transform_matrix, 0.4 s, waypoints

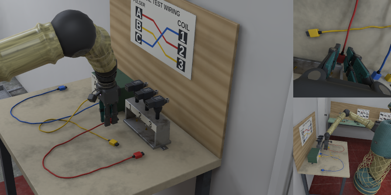R 844 -309 51, 6 0 -100, 42 91 3, 21. Camera -254 -1247 961, 71 50 -49, 58 -81 2
matrix: -0.905 0.421 0.061 0.844 0.422 0.907 0.003 -0.309 -0.054 0.028 -0.998 0.051; gripper: 0.021

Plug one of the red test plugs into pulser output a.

matrix: -0.848 0.368 0.381 0.890 0.399 0.917 0.004 -0.166 -0.348 0.156 -0.925 0.087; gripper: 0.000
